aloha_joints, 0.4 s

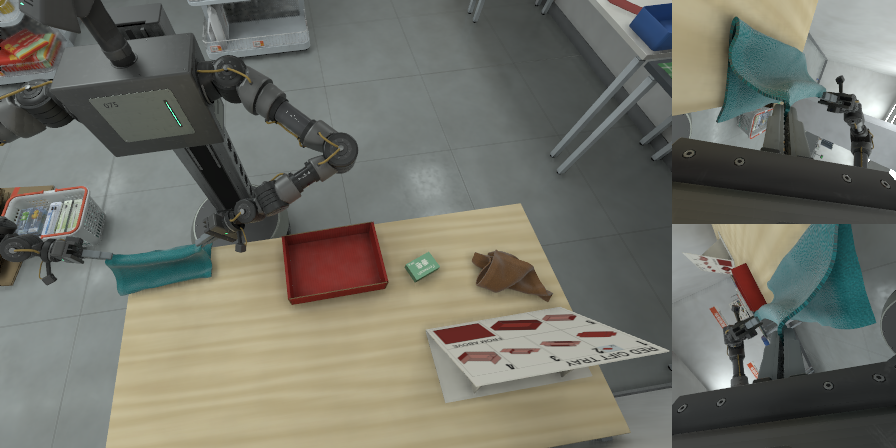R joints 83 68 -115 117 -7 24 -22, 439 -208 97, 13 91 -39, -21 -36 -91, 3. L joints 68 51 -91 124 -21 -2 -26, 440 72 93, 14 -88 -46, 4 -46 89, 3. Torso joints 681. Base. Camera 904 444 995, -45 5 -89, 16 99 -2
[1.179, 0.892, -1.591, 2.160, -0.363, -0.037, -0.448, 0.03, 1.448, 1.188, -2.014, 2.051, -0.128, 0.421, -0.391, 0.03, 0.681, 0.000, 0.000, 0.000]

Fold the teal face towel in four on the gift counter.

[1.220, 0.884, -1.566, 2.161, -0.414, -0.034, -0.151, 0.04, 1.540, 1.186, -2.034, 2.073, -0.181, 0.391, -0.162, 0.03, 0.680, 0.000, 0.000, 0.000]
